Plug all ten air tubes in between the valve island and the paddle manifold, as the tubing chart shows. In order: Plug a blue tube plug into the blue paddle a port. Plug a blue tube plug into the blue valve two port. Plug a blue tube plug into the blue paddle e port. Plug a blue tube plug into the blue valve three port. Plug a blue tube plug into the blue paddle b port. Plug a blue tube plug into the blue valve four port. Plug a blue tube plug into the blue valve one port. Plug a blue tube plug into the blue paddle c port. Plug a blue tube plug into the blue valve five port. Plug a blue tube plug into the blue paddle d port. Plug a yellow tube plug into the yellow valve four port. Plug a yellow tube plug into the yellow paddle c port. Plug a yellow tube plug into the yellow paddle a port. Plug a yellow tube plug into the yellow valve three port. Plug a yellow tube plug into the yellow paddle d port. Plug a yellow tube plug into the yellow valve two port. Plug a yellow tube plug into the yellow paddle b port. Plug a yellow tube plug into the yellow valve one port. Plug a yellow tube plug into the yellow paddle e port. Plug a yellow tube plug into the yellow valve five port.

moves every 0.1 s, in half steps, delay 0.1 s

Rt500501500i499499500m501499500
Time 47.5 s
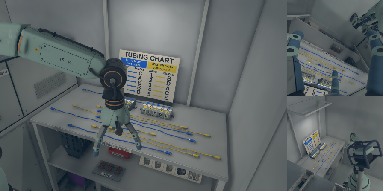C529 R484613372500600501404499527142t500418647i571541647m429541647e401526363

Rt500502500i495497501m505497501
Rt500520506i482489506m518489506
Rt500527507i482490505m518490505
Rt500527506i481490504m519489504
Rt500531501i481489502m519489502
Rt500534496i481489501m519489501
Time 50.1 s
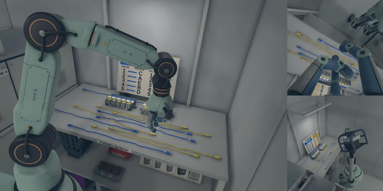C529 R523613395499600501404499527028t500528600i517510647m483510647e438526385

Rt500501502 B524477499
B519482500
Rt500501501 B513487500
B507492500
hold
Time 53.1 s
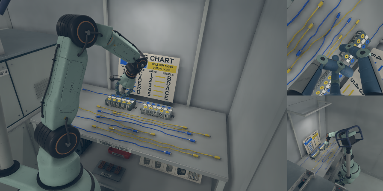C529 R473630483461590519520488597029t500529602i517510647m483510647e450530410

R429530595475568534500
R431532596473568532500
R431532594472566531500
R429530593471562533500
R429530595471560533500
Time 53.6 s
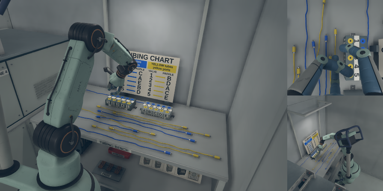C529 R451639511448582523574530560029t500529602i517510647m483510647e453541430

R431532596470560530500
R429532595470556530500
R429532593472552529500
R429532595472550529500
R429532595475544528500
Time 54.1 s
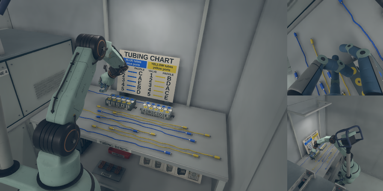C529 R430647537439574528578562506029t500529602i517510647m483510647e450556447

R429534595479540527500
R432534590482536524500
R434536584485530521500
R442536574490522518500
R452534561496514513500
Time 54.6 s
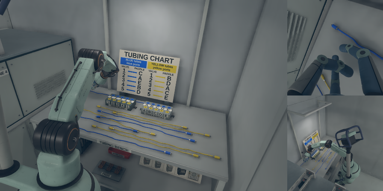C529 R413655558434568533562574474029t500529602i517510647m483510647e445572459

R464534543500508508500
R475530526
R490518514
R497508503502502501500
hold
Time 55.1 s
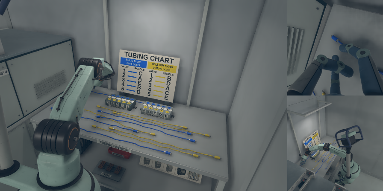C529 R405662567432565535557576470029t500529602i517510647m483510647e441585466

hold
R491502508
R480506517
R473512521
R470514522
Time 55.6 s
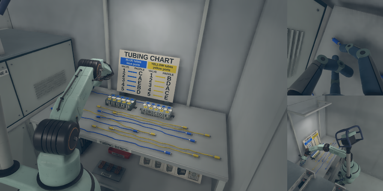C529 R402663569432565535557576470029t500529602i517510647m483510647e440587467

R473518519
R478520516
R484522512
R492522506
R497518503
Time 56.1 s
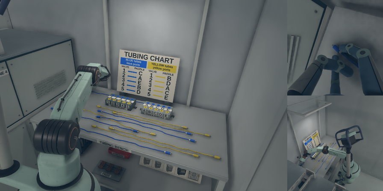C529 R396668573432565535557576470029t500529602i517510647m483510647e436597469

R497516501
R500510500
Ri500501500
R500504500500498500500i500503500m499503500
Ri500504500m498505500
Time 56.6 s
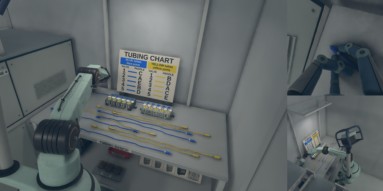C529 R396670573432564535557577470027t500529602i516508647m484508646e436599470

Ri500506500m498507500
Ri491499500m509499500
Ri485493493m516493491
Rm516493491
Ri491497495m511495493
Ri494502498m507500497
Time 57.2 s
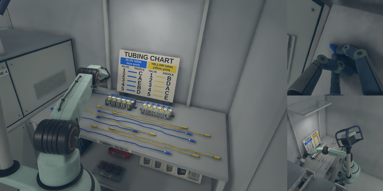C529 R396671573432564535557577471017t500529602i510504644m491504643e436600470

hold
Rm506500498
hold
hold
hold
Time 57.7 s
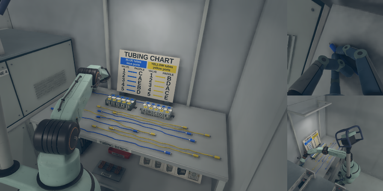C529 R396671573432564535557577471018t500529602i510506645m491505643e436600470

Rt500499499i485491490m514491489
Rt500499500
Ri485493490m514493490
Rt500500501i486499492m514499492
Ri486500493m514500493
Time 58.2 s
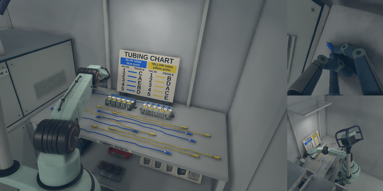C529 R396671573432564535557577471014t500528602i509500643m492499641e436600470

hold
Rt500500498
hold
hold
R500484500
R500468500
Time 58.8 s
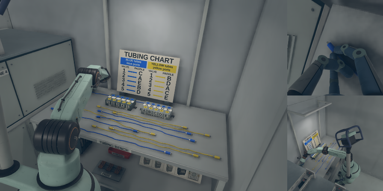C529 R396671573432564535557577471014t500528600i509501643m492500641e436600470

R500454500501502503500
R500444500501504504500
R500430500505504506500
R501420498508506509500
R501408498511510512500
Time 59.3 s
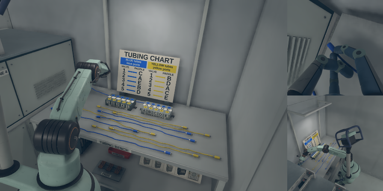C529 R396657573431562538554579471014t500528600i509501643m492500641e436590468

R501398498512514514500
R501386496514516515500
R501378496516520515500
R501376496518524516500
R501376496520526517500
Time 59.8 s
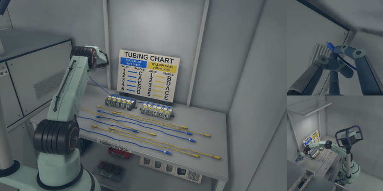C529 R396627573431546555539588475014t500528600i509501643m492500641e437567457

R503376497520526517500
R503376497520524517500
R503378497520522517500
R508378496519522519500
R511378497521520519500
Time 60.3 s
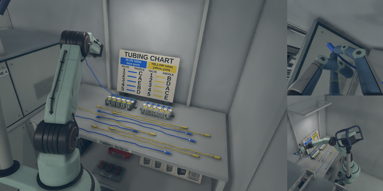C529 R398592573441524577519597485014t500528600i509501643m492500641e435548443

R512382495522516517500
R514390496520514517500
R516398496518514516500
R518406495517514514500
R523414494514512510500
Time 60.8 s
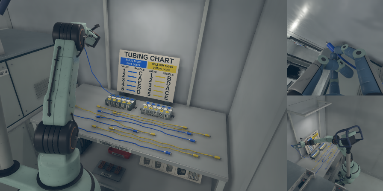C529 R402560572452499588502600502014t500528600i509501643m492500641e434540433

R525424495512510508500
R525434495512510508500
R525444495511510505500
R525452493507508504500
R525460493505506504500
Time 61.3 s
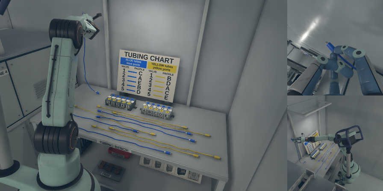C529 R409540571462486591495599513014t500528600i509501643m492501641e434536427

R523468494506504502500
R518476497
R515484498
R511506497
R505532497
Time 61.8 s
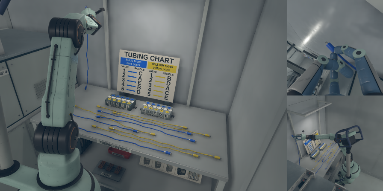C529 R414532569465482592494598517014t500528600i509501643m492501641e435535425

R506554495
R512570489
R524584478
R535596467499500496500
R549600457500502479500
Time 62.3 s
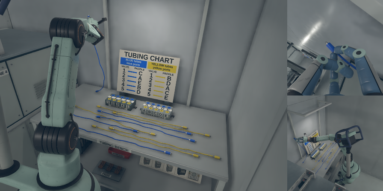C529 R418548566465482592494598517014t500528600i509501643m492501641e436535425

R560598449501506456500
R568592443501506437500
R571586440500506425500
R574580437503504417500
R573574441504500413500
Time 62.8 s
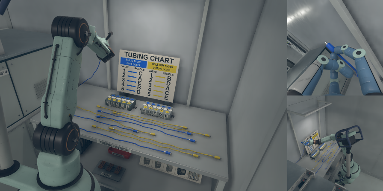C529 R437576550465499594545588518014t500528600i509501643m492501641e442532418

R572568445504494411500
R571566447504490411500
R570562448506488412500
R568558450508484413500
R568558450507480416500
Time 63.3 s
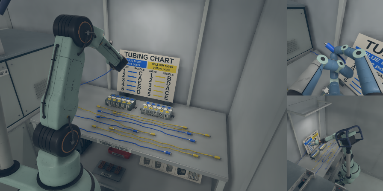C529 R455593537467519592591532526014t500528600i508501643m492501641e446531415

R571560453507476416500
R573562454507470416500
R575564454508464419500
R579568455509460423500
R583572456510458426500
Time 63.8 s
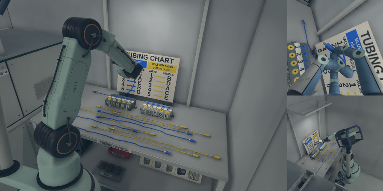C529 R474611523466537587577458548014t500528600i508501642m492501641e454533416

R586576458512454428500
R589578463512452433500
R589578471513454439500
R584574480512460447500
R573566495509466457500
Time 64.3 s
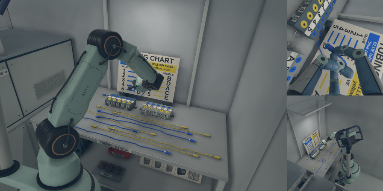C529 R498632513460551576510420559014t500528600i508501642m492501641e472545423

R563558507509472465500
R553550518508478473500
R540538527507484479500
R526526531504492489500
R516516528
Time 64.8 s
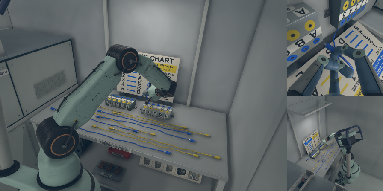C529 R515648516457558570469418548014t500528600i508501642m492501641e486562431

R507508517
R503502505
hold
hold
R497510497
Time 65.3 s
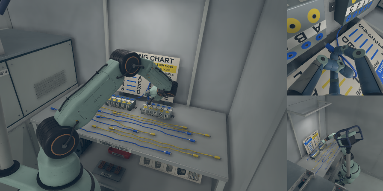C529 R517649519458557570469418548014t500528600i508501642m492501641e487563432

R494520492
R495520494
R501514498
R500510500
R500508500
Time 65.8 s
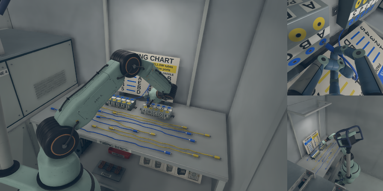C529 R516653518458557570469418548014t500528600i508501642m492501641e487565432

R501506496
R504502493501500498500
R505502491
R505502491
hold
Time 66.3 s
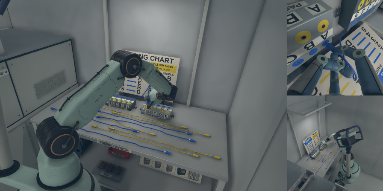C529 R517654517458558570468418548014t500528600i508501643m492502642e488565432

hold
hold
R501502503
R503504503
R504510501
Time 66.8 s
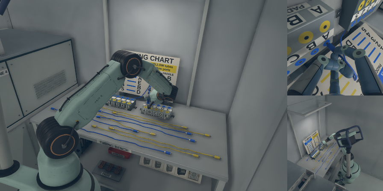C529 R517654516458557570468418548014t500528600i508502643m492502642e488565431

R502516501
R502520501500500500500t500500502
R502522501i487495492m513495491
R500520500
R500516500i487492492m514493491
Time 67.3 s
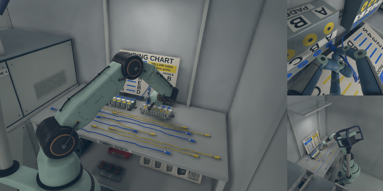C529 R518657516458557571469418547016t500528602i509506643m492505643e489567432

R499514502t500500498
R499512502
R499500504
R498490506
R499490504
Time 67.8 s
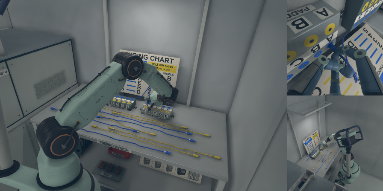C529 R517657516458557571469418548015t500528600i509503643m492503642e489567432

R500494500
R500496500t500500501
Rt500500502i487498493
Ri505504500m494504500
Ri507505499m493505499
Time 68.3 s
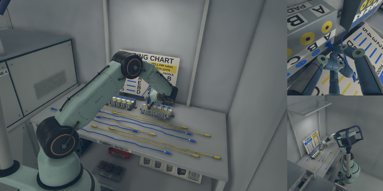C529 R517656517458557570468418548014t500528602i509500642m492500642e489566432

Rt500500498
Ri508506500m491506501
Ri506506503m494505504
Ri502505504m498504504
Ri499502503m501502503
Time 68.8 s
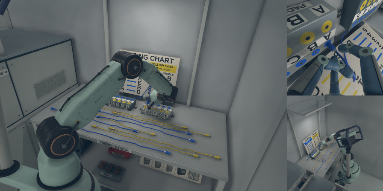C529 R517655517458557570468418548029t500528600i518507643m482508643e489566432

Rt500500501i498501503m501501503
Rt500500502
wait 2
R501494498t500500501m501500500
R504486495
R508482488
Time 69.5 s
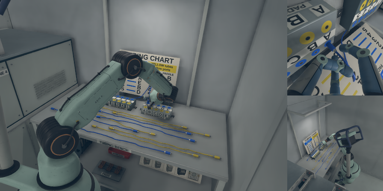C529 R517655516458557570468418548029t500528602i517509647m483509647e489565432

R513482479
R519482466
R526482458
R530484451
R528484444499500502500
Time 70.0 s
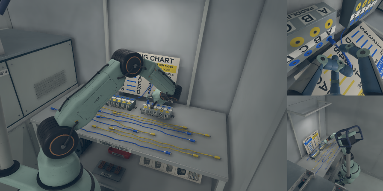C529 R522650509458557570468418548028t500528603i517509647m483509647e489562427

R507480431494504506500
R479478420487510515500
R440482431471520533500
R409490449456528549500
R391496473445532556500
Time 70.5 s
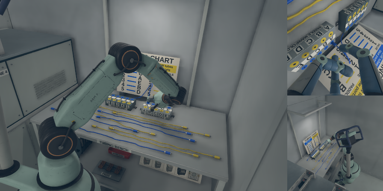C529 R519645490457559568484421559028t500528603i517509647m484509647e486552419

R389498493441530555500
R393498507438530550500
R399500517436530543500
R402500526436530537500
R408500532438530531500
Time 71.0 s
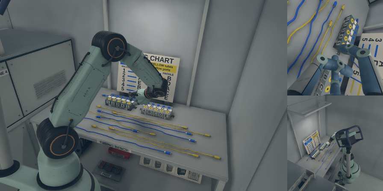C529 R490644488444568547536469588028t500528603i517509647m484509647e472544421

R415502539440530525500
R419502544440532519500
R421502551441534513500
R426504557445536508500
R432506563447538502500
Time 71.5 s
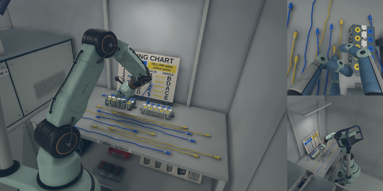C529 R466645498439576522562528573028t500528603i517509647m484509647e463544429

R438506571450542499500
R444508579456546495500
R450510587461550492500
R460514596465554491500
R467516605469558491500
